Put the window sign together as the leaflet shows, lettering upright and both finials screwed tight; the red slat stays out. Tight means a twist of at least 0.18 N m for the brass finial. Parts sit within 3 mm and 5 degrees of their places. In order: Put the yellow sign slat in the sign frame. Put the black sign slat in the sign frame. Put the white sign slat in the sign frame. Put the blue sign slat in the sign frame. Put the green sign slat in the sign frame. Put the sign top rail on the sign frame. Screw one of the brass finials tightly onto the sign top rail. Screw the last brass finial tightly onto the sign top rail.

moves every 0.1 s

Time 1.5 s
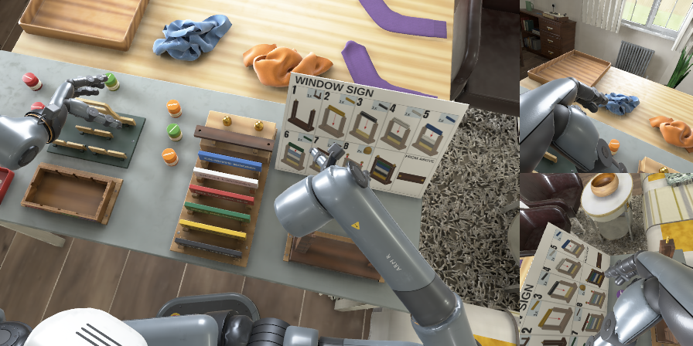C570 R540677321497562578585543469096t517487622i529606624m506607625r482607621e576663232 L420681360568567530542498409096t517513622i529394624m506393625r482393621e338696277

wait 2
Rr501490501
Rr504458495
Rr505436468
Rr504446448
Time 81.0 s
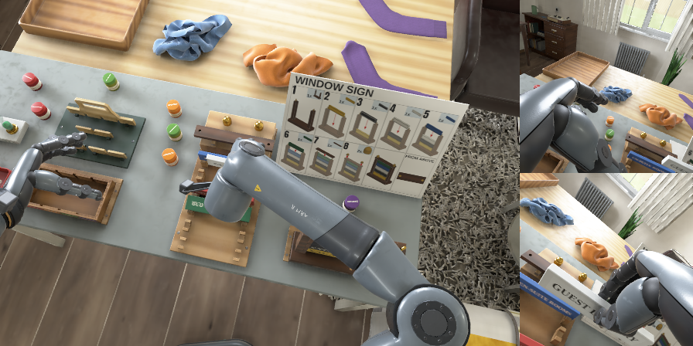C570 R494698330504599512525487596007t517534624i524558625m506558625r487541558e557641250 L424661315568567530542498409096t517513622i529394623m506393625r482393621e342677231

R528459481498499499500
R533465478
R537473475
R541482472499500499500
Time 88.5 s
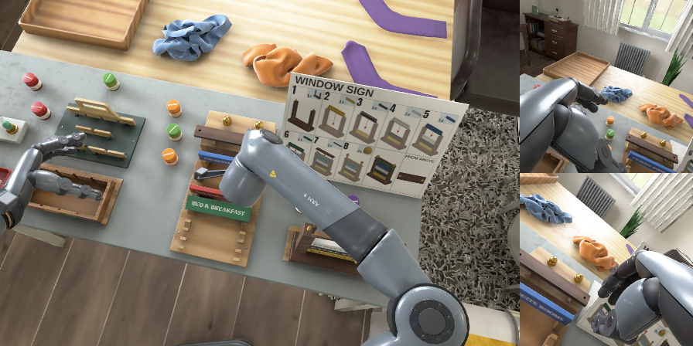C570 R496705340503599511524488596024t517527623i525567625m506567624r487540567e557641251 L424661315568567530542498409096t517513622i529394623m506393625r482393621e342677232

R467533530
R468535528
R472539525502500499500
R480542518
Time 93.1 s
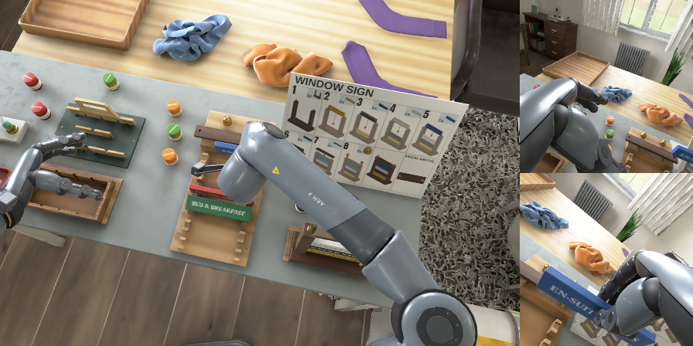C570 R500692337503599512524487596007t517533624i524556625m506557625r487542557e559638247 L424661315568567530542498409096t517513622i529394623m506393625r482393621e342677232

R535472469
R538481466
R540489465498500500500
R541495464
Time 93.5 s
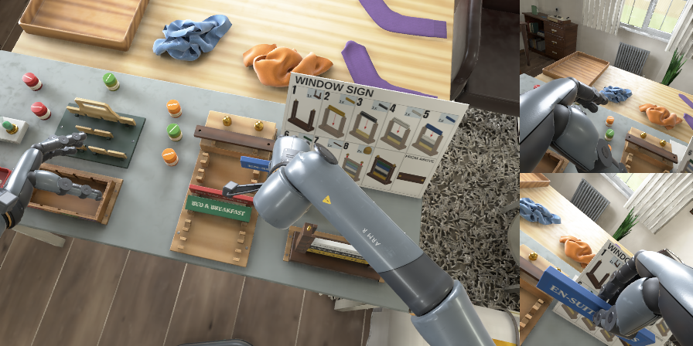C570 R513684324503599512523488596007t517533624i524556625m506557625r487542557e571634228 L424661315568567530542498409096t517513622i529394623m506393625r482393621e342677232

R541499464498499500500
R541500463
R541500463
R541500464498500500500
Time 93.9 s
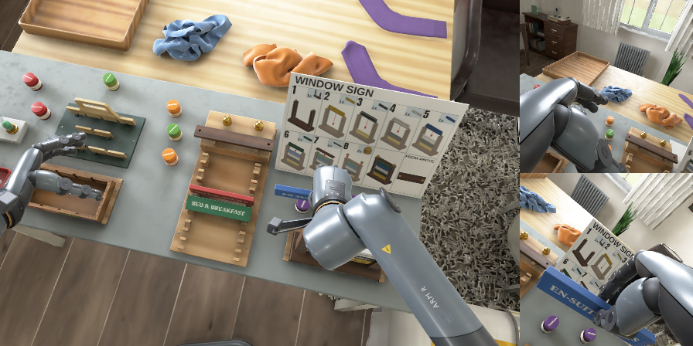C570 R533683307503599510522489597007t517533624i524556625m506557625r487542557e576632204 L424661315568567530542498409096t517513622i529394623m506393625r482393621e342677232

R541500464
R538501467e494502448
R532503471499500500500
R520507482
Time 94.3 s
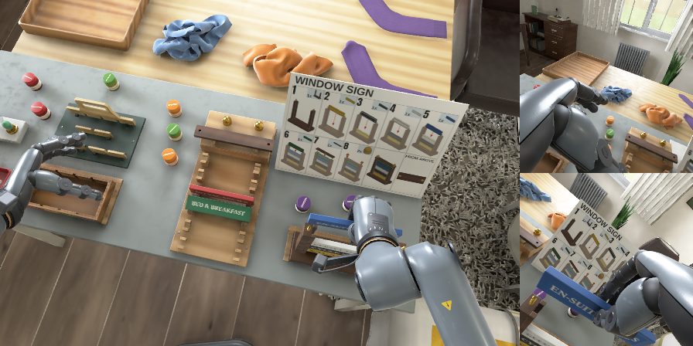C570 R549683293503600509522490597007t517533624i524556625m506557625r487542557e574632181 L424661315568567530542498409096t517513622i529394623m506393625r482393621e342677232

R510511492
R503508498
hold
hold
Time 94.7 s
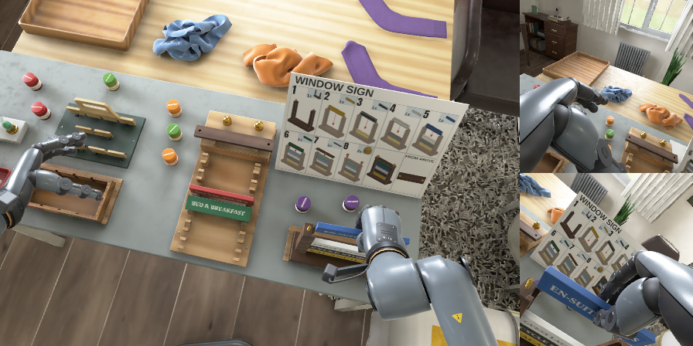C570 R551686291503600509522491597007t517533624i524556625m506557625r487542557e573632178 L424661315568567530542498409096t517513622i529394623m506393625r482393621e342677232

hold
hold
hold
R500510501500501499500
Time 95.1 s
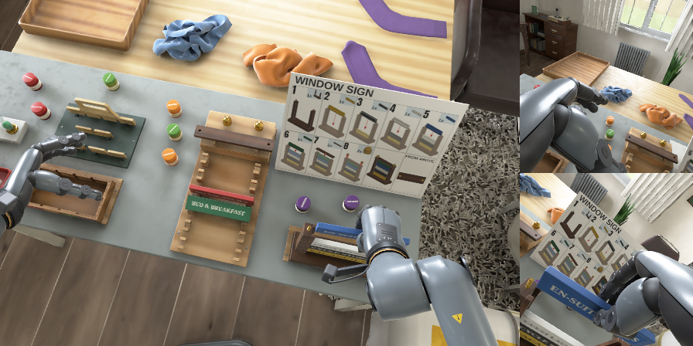C570 R551686290503600509522491597007t517533624i524556625m506557625r487542557e573632178 L424661315568567530542498409096t517513622i529394623m506393625r482393621e342677232

R500519502500502499500
R499518501
R500511500
R500507500
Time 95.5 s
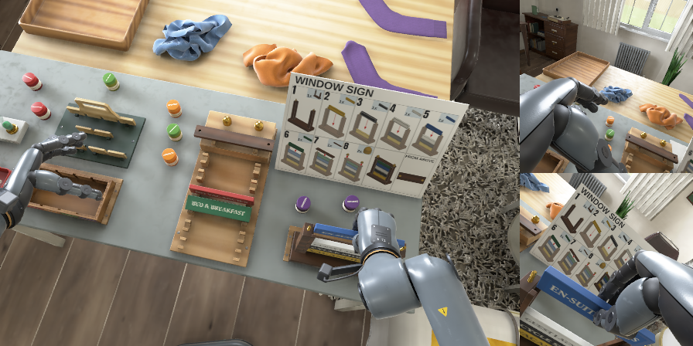C570 R551693291504600508524491597007t517533624i524556625m506557625r487542557e573632180 L424661315568567530542498409096t517513622i529394623m506393625r482393621e342677232

R499506499
R498504500
R497503501
R499503500500500501500
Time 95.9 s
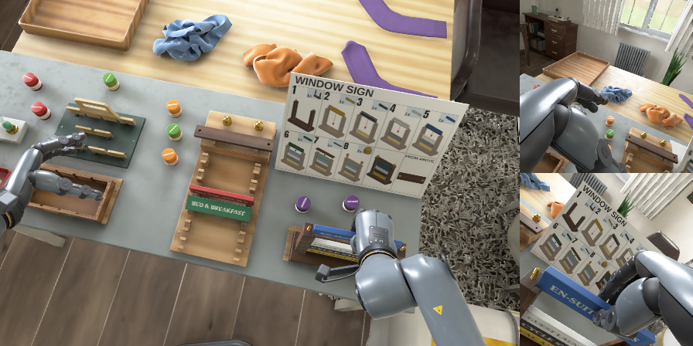C570 R551695291504600508524491597007t517533624i524556625m506557625r487542557e573631182 L424661315568567530542498409096t517513622i529394623m506393625r482393621e342677232

R501504499500500502500
R501506499501500503500
R502507499
R501505500
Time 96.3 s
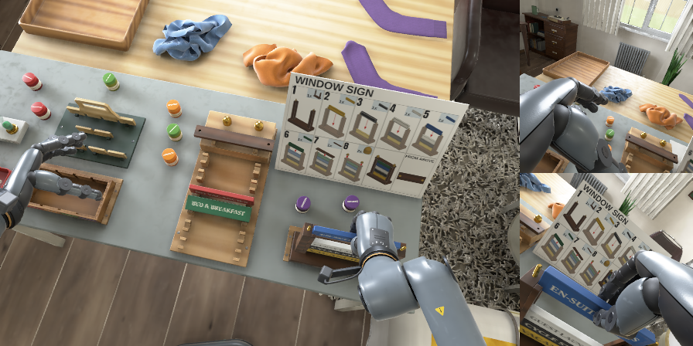C570 R551698291501600509524491597007t517533624i524556625m506557625r487542557e573631181 L424661315568567530542498409096t517513622i529394623m506393625r482393621e342677232

R500502500500500501500
hold
hold
R500505500
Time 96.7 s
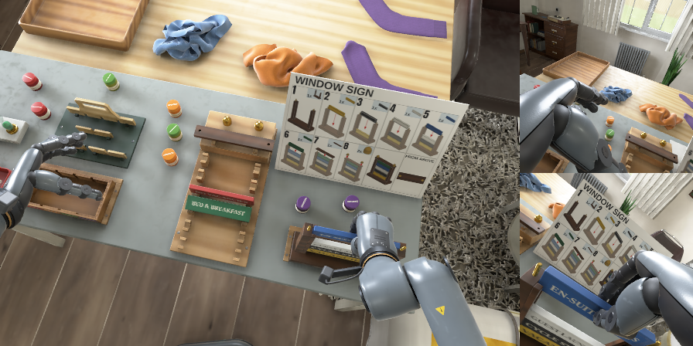C570 R551698291500600509524491597007t517533624i524556625m506557625r487542557e573631181 L424661315568567530542498409096t517513622i529394623m506393625r482393621e342677232

R500512500
R500523500
R500530500e504503510
R500529499
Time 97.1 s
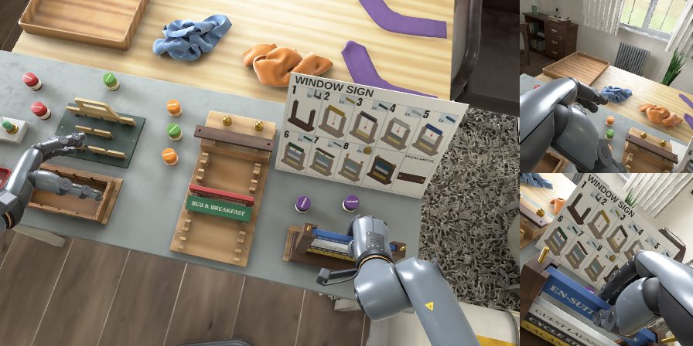C570 R551707291500600509524491597007t517533624i524556625m506557625r487542557e574632184 L424661315568567530542498409096t517513622i529394623m506393625r482393621e342677232

R500523500
R500516499
R500509499
R499504499
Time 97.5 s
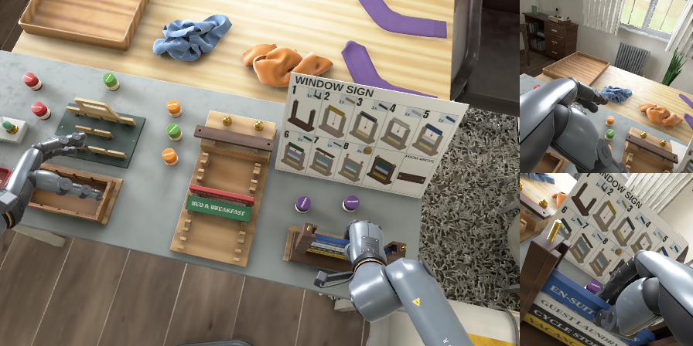C570 R551715291500600509524491597007t517533624i524556625m506557625r487542557e575632187 L424661315568567530542498409096t517513622i529394623m506393625r482393621e342677231

R499501500
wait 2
R500501500t502512496i499492497m500496498r500501500
Rt501504499i500497499m500499499
Rt500499500i500501500m500501500r500499500
R500500500t500499500i500501500m500501500r500499500
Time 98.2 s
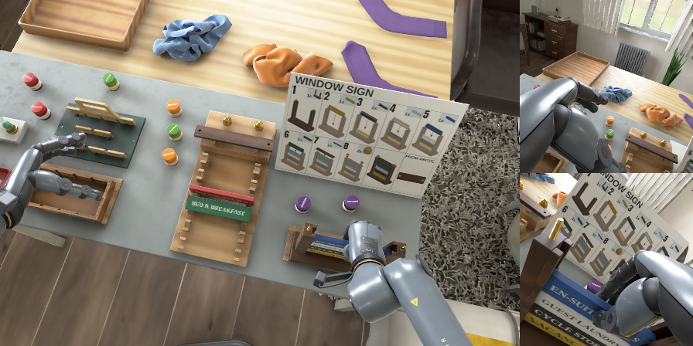C570 R551715291500600509524491597010t517531624i524557625m506558625r487542557e575632188 L424661315568567530542498409096t517513622i529394623m506393625r482393621e342677231

Rt500498500i500502500m500502500
R500498500t500498500i500502500m500502500
R500492500t500495500i501507500m500506500r500500502
R500485500t500490500i501513500m500511500r500499505
R500473500t500486500i501515499m500516500r500499507
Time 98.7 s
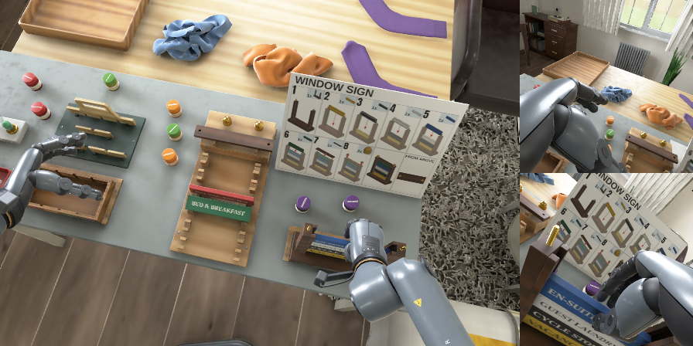C570 R551712291500600509524491597021t517526624i525564625m506564625r487541559e575632186 L424661315568567530542498409096t517513622i529394623m506393625r482393621e342677231

R500462500t500483500i502518500m500518500r500499506
R496453502t500482500i502518500m500518500r500500505e498503486
R489452505t500482500i502519500m500518500r500500503
R475463511503501499500t501484500i502518499m500518500r500500502
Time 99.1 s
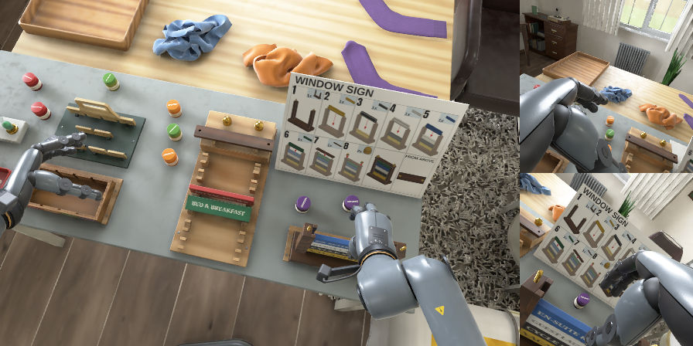C570 R549693292500600510524491597064t517506624i527586625m506586625r487541566e574632181 L424661315568567530542498409096t517513622i529394623m506393625r482393621e342677232

R461479516506502497500t500487500i501514500m500514500
R452491520508502497500t500493500i501508500
R450498522508502497500
R450502521508501497500
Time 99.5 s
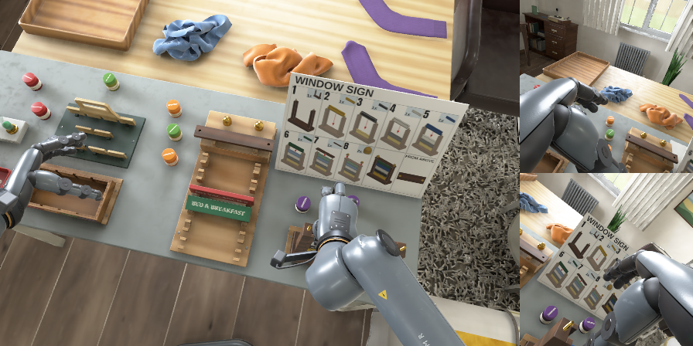C570 R531688300505598519527480594090t517493624i528600625m506599625r487540566e576632197 L424661315568567530542498409096t517513622i529394623m506393625r482393621e342677232

R450506520508501498500
R451512519508502498500
R453519519508502497500e484509567
R455526518509502497500e477512566
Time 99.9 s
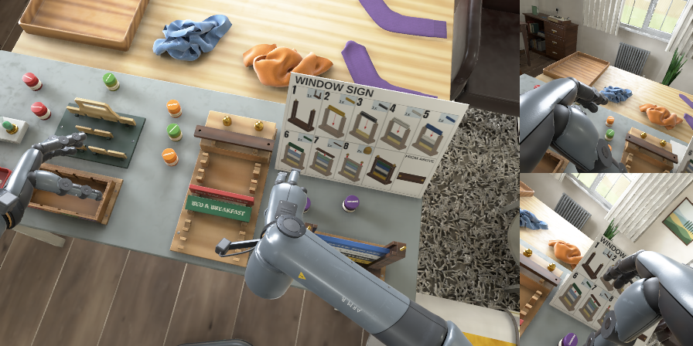C570 R513691308508595529528470591090t517493624i528600625m506600625r487540566e573635224 L424661315568567530542498409096t517513622i529394623m506393625r482393621e342677232

R458531517509502497500
R461535515508502497500
R463537514507501497500
R463537514507501497500
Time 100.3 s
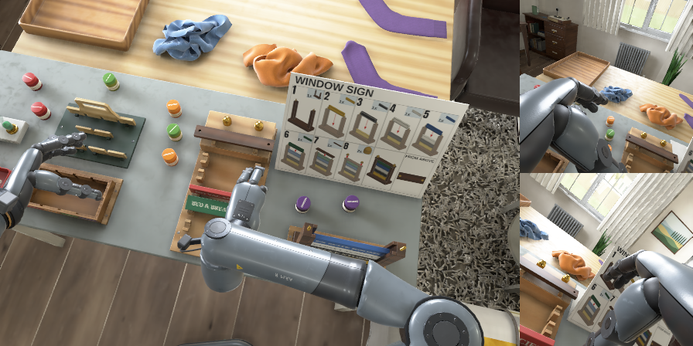C570 R493707316514590541529457586090t517493624i528600625m506600625r487540566e560644249 L424661315568567530542498409096t517513622i529394623m506393625r482393621e342677231

R464538514508502497500
R466541512508502498500e457527534
R470544510507501498500e451516531
R480544508505501498500e453507524
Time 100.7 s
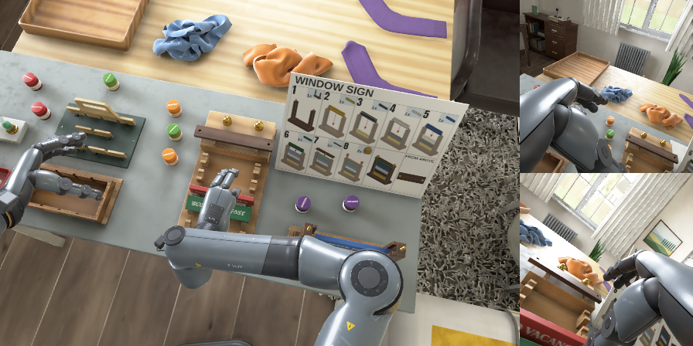C570 R479724322518585550530447579090t517493624i528600625m506600625r487540566e541655264 L424661315568567530542498409096t517513622i529394623m506393625r482393621e342677231

R489541505e461504517
R496531502e472500511
R500519500e482497506
R501508500
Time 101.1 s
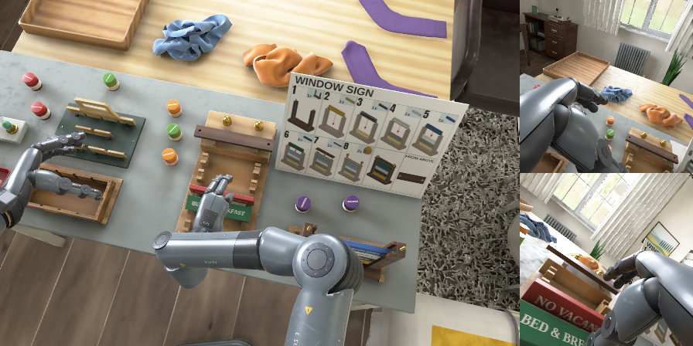C570 R476737324519584552530445578090t517493624i528600625m506600625r487540566e528655269 L424661315568567530542498409096t517513622i529394623m506393625r482393621e342677232

hold
hold
hold
R501504501e497500502
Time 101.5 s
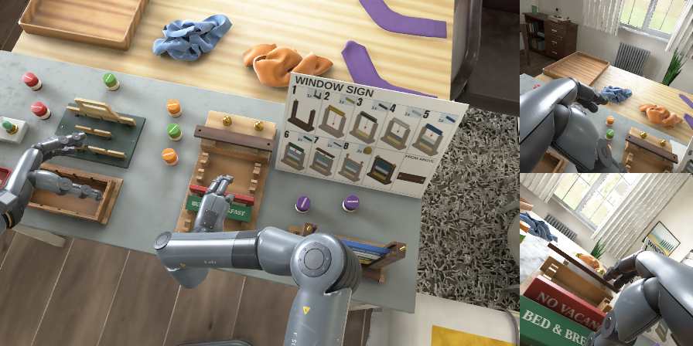C570 R476738324519584551530445578090t517493624i528600625m506600625r487540566e527655270 L424661315568567530542498409096t517513622i529394623m506393625r482393621e342677231

R502507502e494499502
R501508502e493499503
R500507502e492499502
R500506500e492498502
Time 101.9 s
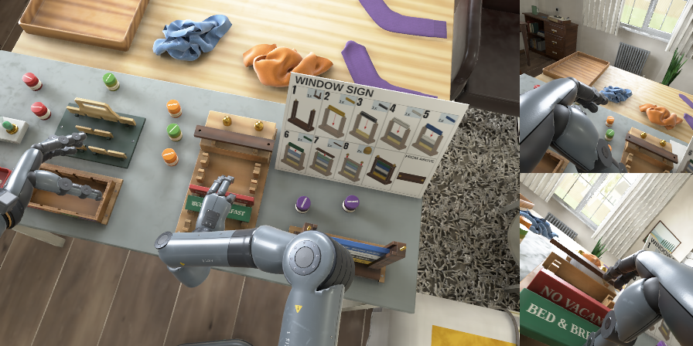C570 R476742325519584551530445578090t517493624i528600625m506600625r487540566e524655270 L424661315568567530542498409096t517513622i529394623m506393625r482393621e342677231

R501505500e494498501
R501504501e492497502
R500504501e491497502
R500503501e493496501
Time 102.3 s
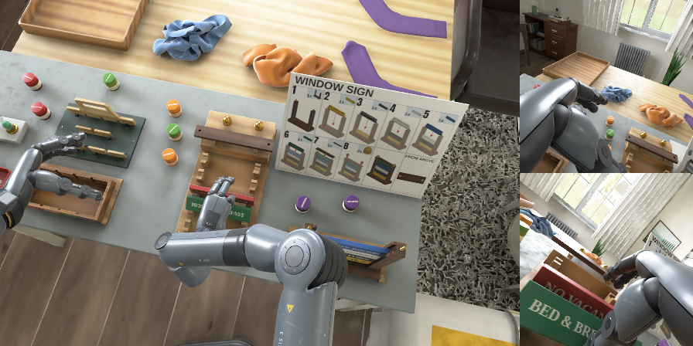C570 R476743325519584551530445578090t516493624i528600625m506600625r487540566e521653271 L424661315568567530542498409096t517513622i529394623m506393625r482393621e342677231

R500503500e493497501
Rt501501500
hold
R501500501
hold
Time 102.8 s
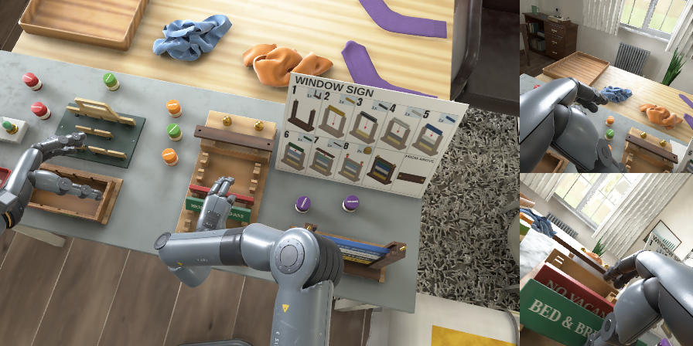C570 R476744325519584551530445578090t517493623i528600625m506600625r487540566e519652271 L424661315568567530542498409096t517513622i529394623m506393625r482393621e342677232

hold
R500502500
R500503500e494499501
R501504501e491495501
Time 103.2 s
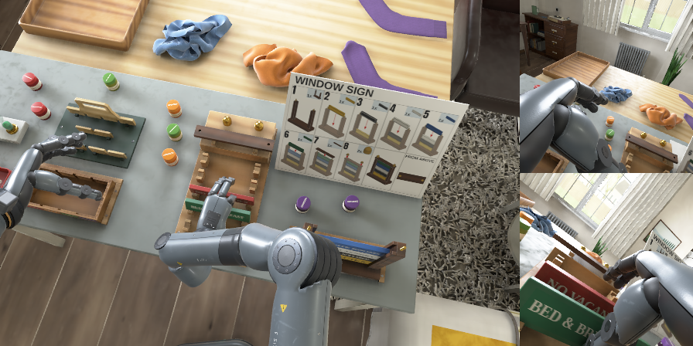C570 R476745325519584551530445578090t517493623i528600625m506600625r487540566e519652271 L424661315568567530542498409096t517513622i529394623m506393625r482393621e342677232

R500504501t500502501e490495501
R500503500
R500502500
hold
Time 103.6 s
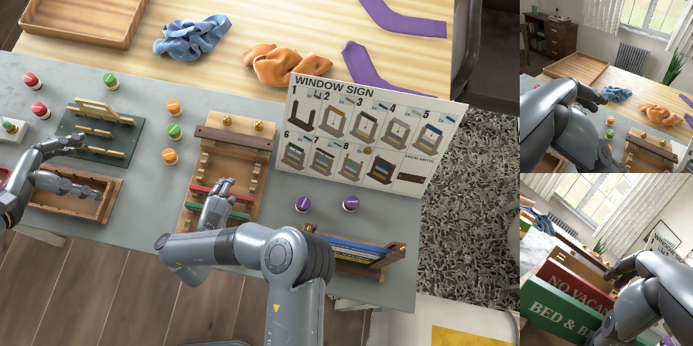C570 R476746325519584551530445578090t517493624i528600625m506600625r487540566e516651272 L424661315568567530542498409096t517513622i529394623m506393625r482393621e342677231

Rt500502500
hold
hold
R499500498
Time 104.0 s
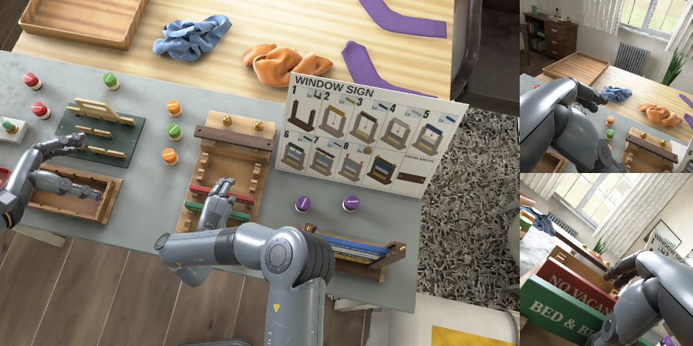C570 R476746325519584551530445578090t517493623i528600625m506600625r487540566e516652272 L424661315568567530542498409096t517513622i529394623m506393625r482393621e342677231

R499498495
R498493491
R498489490t500499500
R499491493
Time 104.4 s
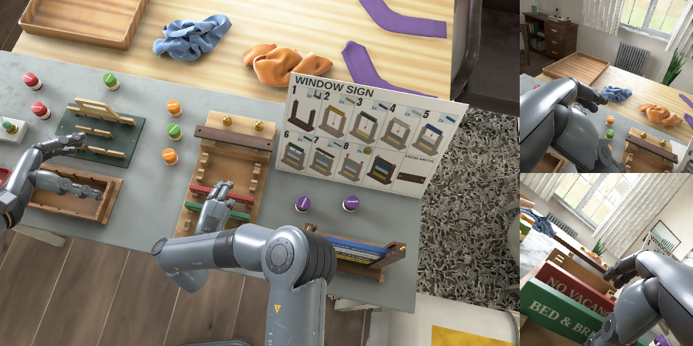C570 R476743322519584551530445578089t517494624i528600625m506600625r487540566e516650272 L424661315568567530542498409096t517513622i529394623m506393625r482393621e342677231

hold
hold
hold
R500497500498499501500t500506500i500495500m500495500
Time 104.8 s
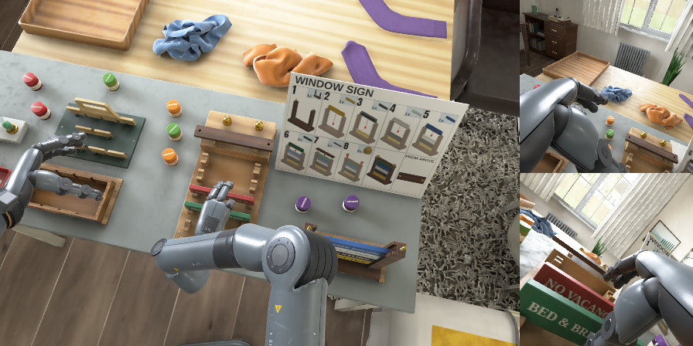C570 R476742322519584551530445578090t517493624i528600625m506600625r487540566e516649272 L424661315568567530542498409096t517513622i529394623m506393625r482393621e342677231

R499492499495499502500t500512500i499490500m500489500
R499486498491498503500t500512500i499490500m500488500
R499483497487497504500t500511500i499490500m500488500
R498487497484496505500t500511500i499490500m500488500
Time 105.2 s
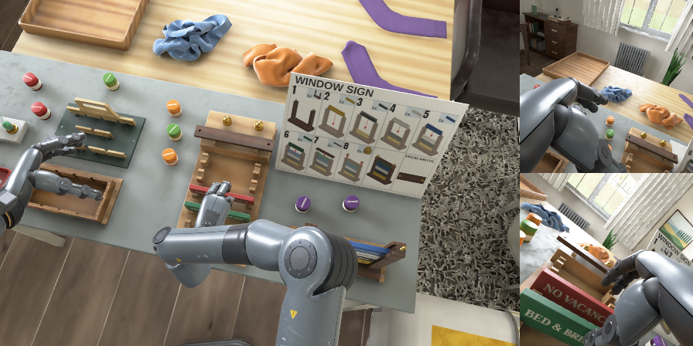C570 R475737320513591538529460587062t517507624i527587625m506586625r487540566e522642270 L424661315568567530542498409096t517513622i529394623m506393625r482393621e342677231

R498494498483496505500t500512500i499490500m500488500
R498499499484496505500t500510500i499490500m500488500
R498500499486496504500t500509500i499489500m500488500
R498501499489497503500t500509500i499488500m500495500
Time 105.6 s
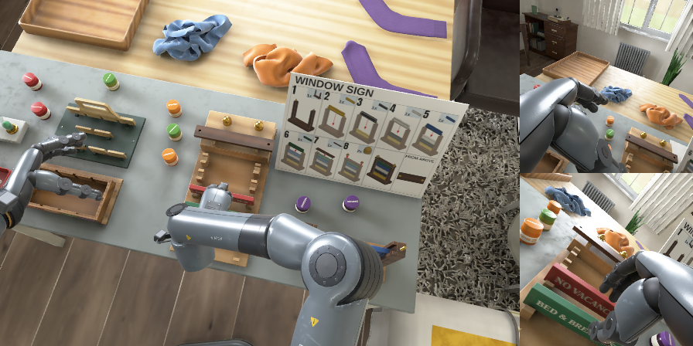C570 R474737319506598520526480594039t517518624i526576625m506573625r487540566e530637267 L424661315568567530542498409096t517513622i529394623m506393625r482393621e342677231

R499501499493499503500t500509500i499493500m500494500
Rt500503500i500495500
R500500500499500500500m500499500
Rt500504499i500496499m500497499
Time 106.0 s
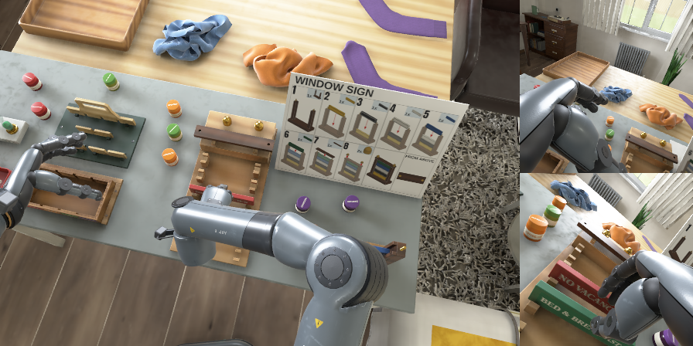C570 R473737318503599513525486596027t517524624i525567625m506568625r487540566e531637266 L424661315568567530542498409096t517513622i529394623m506393625r482393621e342677231

Rt500502500i500499500m500499500
Rm500499500
R500504500m500501500
R500509499i500501500
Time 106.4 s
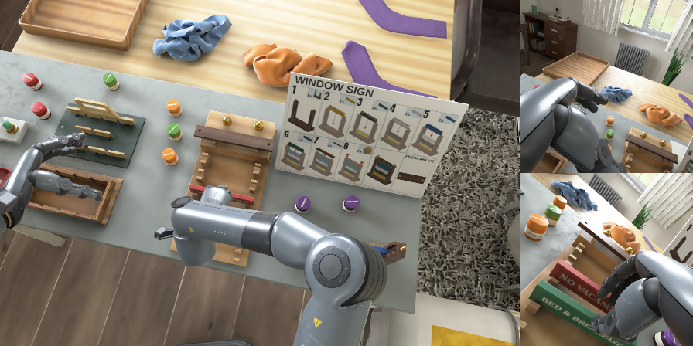C570 R473737319504599513525486596023t517527624i525567625m506567625r487540566e531637266 L424661315568567530542498409096t517513622i529394623m506393625r482393621e342677231

R500516499
R499520499
R499518499
R500512500
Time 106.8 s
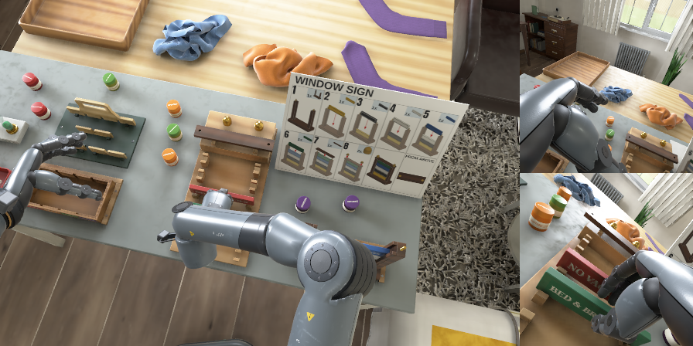C570 R473745318504599513525486596024t517526624i525567625m506567624r487540566e529642268 L424661315568567530542498409096t517513622i529394623m506393625r482393621e342677231

hold
hold
R500500500
hold
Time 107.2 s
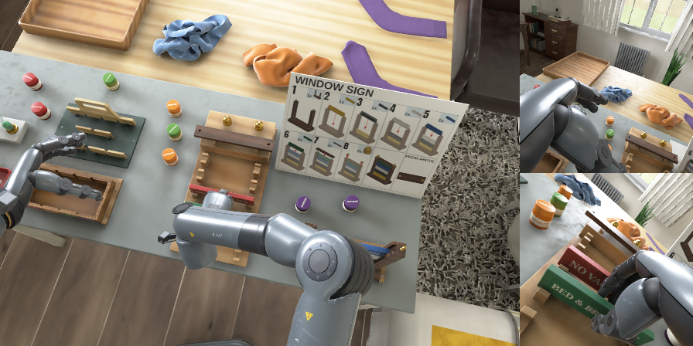C570 R473746318504599513525486596024t517526624i525567625m506567624r487540566e528643268 L424661315568567530542498409096t517513622i529394623m506393625r482393621e342677231

Rt500504499i500496499m500498500
Rt500506499i499493499m500495500
Rt500506500
Rm500495500
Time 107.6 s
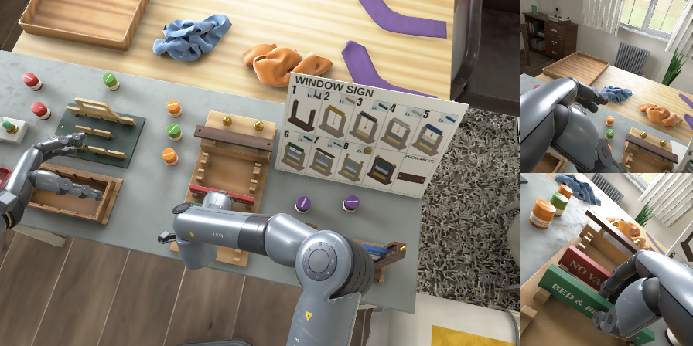C570 R473746318504599513525486596015t517531623i525562624m506563624r487540566e528643268 L424661315568567530542498409096t517513622i529394623m506393625r482393621e342677231

Rt500503500i500496500m500495500
Rt500504500m500495500
Rt500505500i500496500m500495500
Rt500503499i500500499m500499499
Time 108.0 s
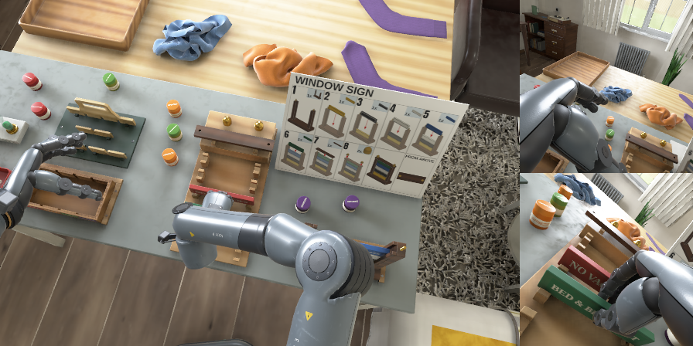C570 R473746318504599513525486596009t517533624i525559625m506559625r487540566e528643268 L424661315568567530542498409096t517513622i529394623m506393625r482393621e342677231

Rt501509497i500498499m500497498r500500499
Rt501514495i500495498m500494497r500500497
R500499500t502515495i499493498m500493497
R500493500i499492498m500492497r500500497
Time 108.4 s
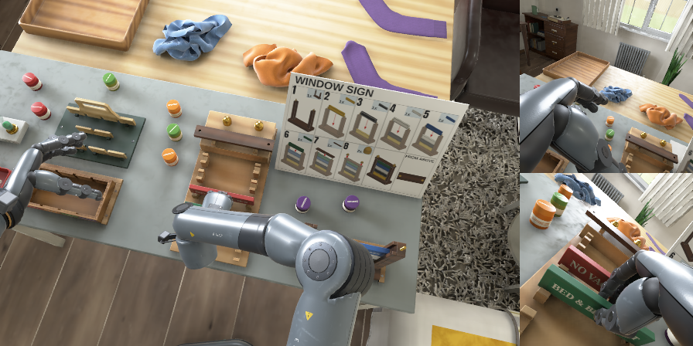C570 R473746318504599513525486596007t517535623i525559624m506559624r487540564e528643268 L424661315568567530542498409096t517513622i529394623m506393625r482393621e342677231

R501484500t502514495r500500497
R503470499
R506458497r500500497
R511450496
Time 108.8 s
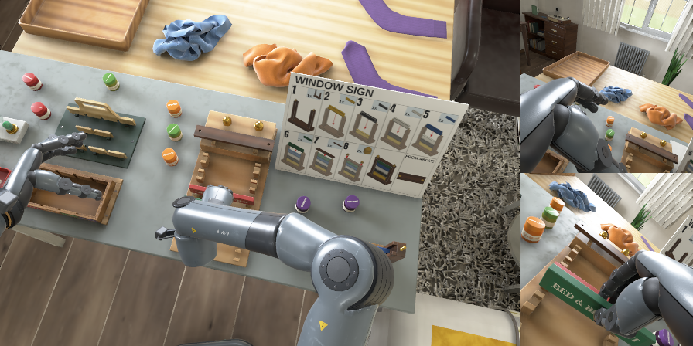C570 R475732318503599513525486596007t517535623i525558625m506558624r487540560e533636265 L424661315568567530542498409096t517513622i529394623m506393625r482393621e342677231

R516448494499500501500r500500497
R521448493
R525449492
R526450491499500500500r500501499
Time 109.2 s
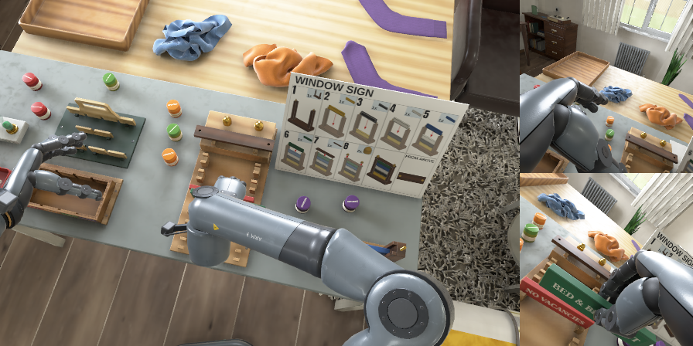C570 R484710314502599513525487596007t517535623i525558625m506558624r487540558e546624253 L424661315568567530542498409096t517513622i529394623m506393625r482393621e342677231

R526451491
R528452490499500500500
R532454489r500501499
R538461487498500500500
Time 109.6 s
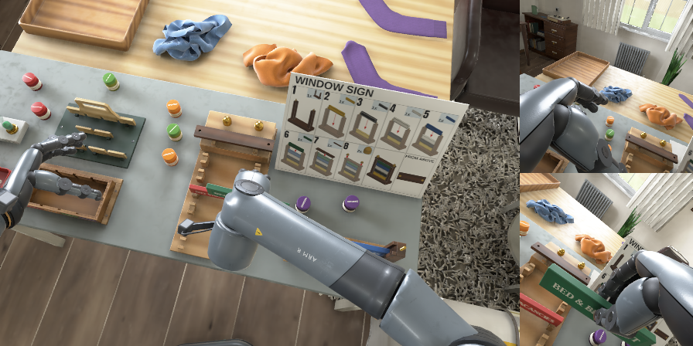C570 R497690310502599512525488596007t517535623i525558625m506558624r487542557e561621236 L424661315568567530542498409096t517513622i529394623m506393625r482393621e342677231

R544470485
R550482483
R553491482499500500500
R554496481499500501500
